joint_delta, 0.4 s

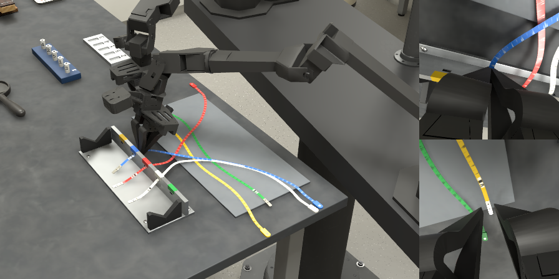R joints 43 51 56 0 74 124, 469 -93 35, 0 0 -100, 99 16 -1, 16. L joints 45 59 43 -16 69 61, 536 74 31, 31 6 -95, -20 98 0, 0. Camera 842 1137 859, -32 -74 -59, -92 39 1

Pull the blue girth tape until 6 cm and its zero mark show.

R500500500500500500501 L498508485502507496524
